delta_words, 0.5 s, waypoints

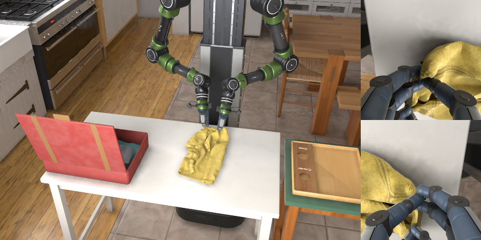R 116 1179 1703, 14 99 -4, 19 1 98, 0, tips 0 -4 143, 12 3 147, -12 -1 145. L 196 1179 1669, -13 99 3, -19 1 -98, 0, tips 0 6 145, 12 -5 147, -12 -1 146. Base. Camera 1232, -1 56 83, 100 1 0

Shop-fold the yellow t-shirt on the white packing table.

R left 15 up 119 near 110 tipaway 1 tipleft 3t500525483i500475485m500480488 L left 16 up 120 near 110 tipright 3t500471481i500525486m500524486 B500500500
